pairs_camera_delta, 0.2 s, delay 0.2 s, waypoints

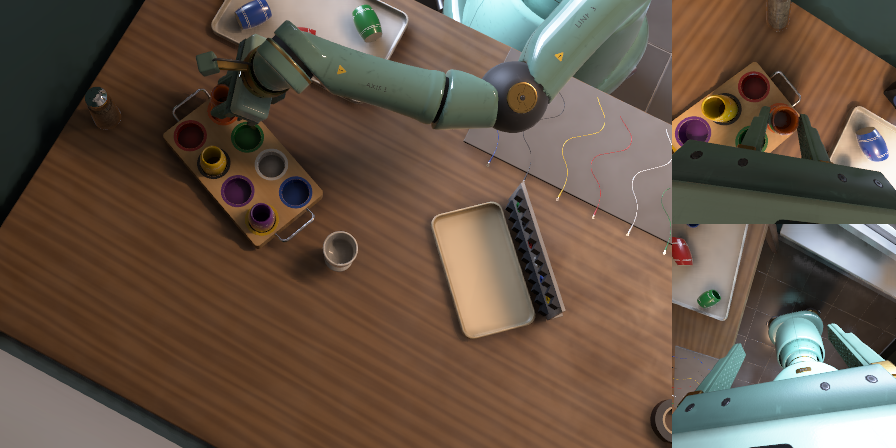R 89 -555 1280, -4 25 97, -16 -96 24, 110. L -163 -184 1341, -52 13 84, 18 -95 25, 37. Camera 1324, 4 -25 -97

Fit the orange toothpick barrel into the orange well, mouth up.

R: position x=+0 y=+0 z=+0 | L: position x=-1 y=+2 z=+4 rotation rx=+0.0 ry=-0.1 rz=-0.1 grip=-37
